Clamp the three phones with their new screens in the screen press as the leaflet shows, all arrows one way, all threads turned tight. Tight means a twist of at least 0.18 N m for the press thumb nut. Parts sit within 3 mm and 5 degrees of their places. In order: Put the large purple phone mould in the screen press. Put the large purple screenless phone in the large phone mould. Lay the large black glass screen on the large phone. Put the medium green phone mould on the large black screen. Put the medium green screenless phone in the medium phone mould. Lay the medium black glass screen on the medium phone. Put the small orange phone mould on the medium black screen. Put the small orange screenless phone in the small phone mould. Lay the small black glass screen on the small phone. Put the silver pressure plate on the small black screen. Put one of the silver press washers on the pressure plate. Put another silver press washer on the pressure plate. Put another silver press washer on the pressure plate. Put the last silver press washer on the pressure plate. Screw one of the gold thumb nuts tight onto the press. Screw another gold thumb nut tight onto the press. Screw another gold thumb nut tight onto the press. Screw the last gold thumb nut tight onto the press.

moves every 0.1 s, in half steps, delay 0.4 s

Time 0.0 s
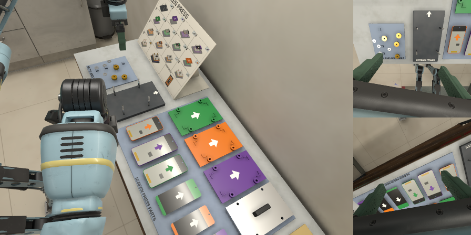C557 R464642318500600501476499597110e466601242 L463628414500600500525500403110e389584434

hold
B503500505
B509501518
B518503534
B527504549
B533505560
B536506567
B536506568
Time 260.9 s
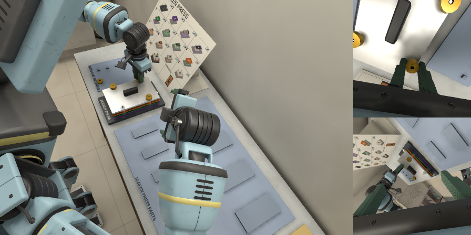C557 R507635345478573565480562424110e502621238 L476681415500600500449500586023e407625450

L498500501501564502500
hold
hold
hold
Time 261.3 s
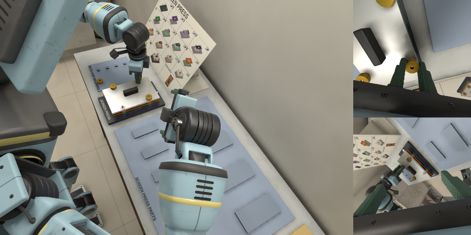C557 R507635344478573565479562424110e502621238 L476681415500600500516500599023e407626451

L498498501500500500510
L498498501500500500509
hold
hold
L502500499500474500500
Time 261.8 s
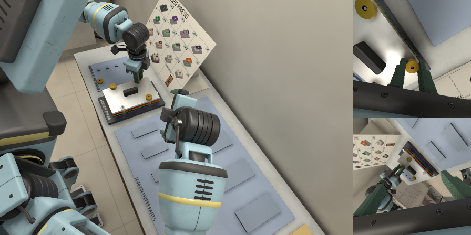C557 R507635344478573565480562424110e502621238 L476681415500600500534500594023e407626450

L502500499500430500500
L500500500500398500500e500496500
L500500500500388500500
L500500500500388500500e502494499
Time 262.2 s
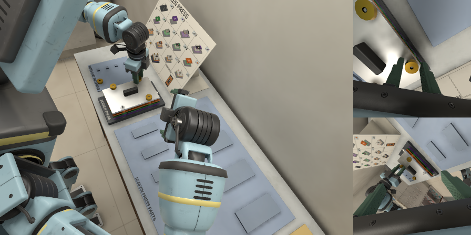C557 R506635345478573565480562424110e502621238 L476681415500600500534500594032e407626451

L500502500500388500500
L500500500500386500500e502496499
L499500498498388501500
L500500500498386501500e502494499
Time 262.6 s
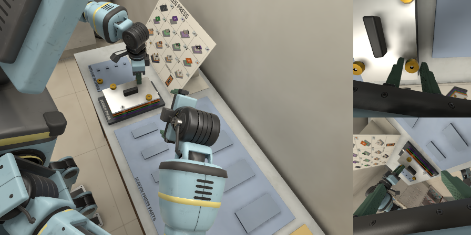C557 R507635344478573565480562424110e502621238 L476681415500600500461500592032e407625450

L500500500500386500500
L500500500500388500500e496492501
L500500500499388498500
L500500500500386500500
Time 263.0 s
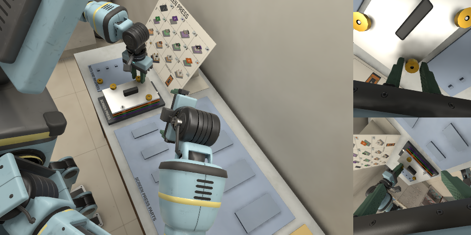C557 R507635345478573565480562424110e502621238 L476681415500600500406500533032e407624450

L500502500500386500500e502492499
L500500500500388500500
L498498501500388500500
L500498500499388498500e502494499
